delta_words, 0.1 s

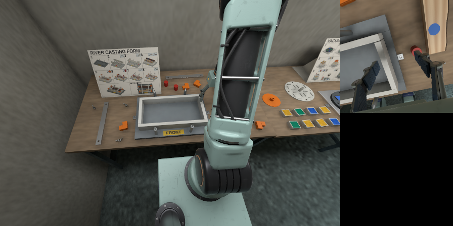R 237 596 478, -1 100 0, 100 1 8, 91. Base. Head -5 58. Camera 1552, 0 85 53, 100 0 0

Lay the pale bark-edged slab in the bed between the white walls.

R right 41 up 14 away 38 tipaway 0 B500500500
